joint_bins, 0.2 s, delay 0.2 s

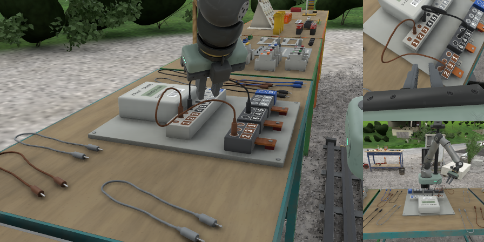R joints -34 24 12 116 -44 63 126, 420 199 954, 26 -52 -81, -79 -59 12, 21. Torso joints 503. Base. Camera 205 916 1170, 33 -88 -35, -94 -35 -1

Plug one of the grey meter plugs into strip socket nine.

152 143 139 87 147 139 66 50 128 128 128 128
